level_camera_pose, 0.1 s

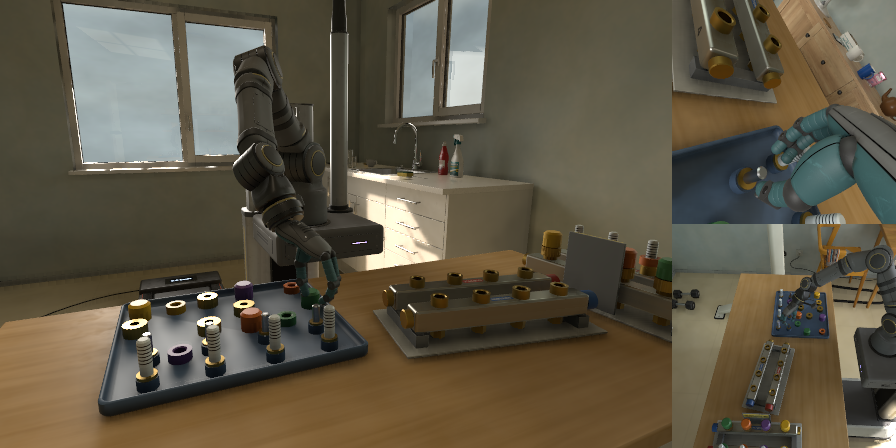R -32 234 577, -1 100 0, 79 0 -62, 29, tips 13 19 105, 20 60 105, 5 60 105. Base. Camera 307, 0 21 98, 100 0 0
R492559394499600500579500438029t500500500i500500500m500500500 B500500500

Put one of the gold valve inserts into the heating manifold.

R492565395500600500579500438020t500505500i500497500m500497500
